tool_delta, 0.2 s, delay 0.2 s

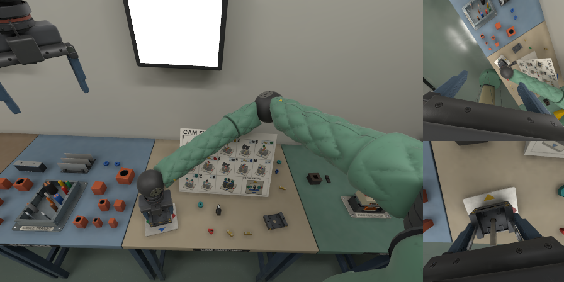R -170 746 360, 0 100 0, 97 0 26, 83. L -309 213 342, 0 100 0, 71 0 70, 110. Base. Camera 1681, 4 69 73, 100 -5 0

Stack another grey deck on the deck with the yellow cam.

R500500501500500500515 L501500500 B500500500
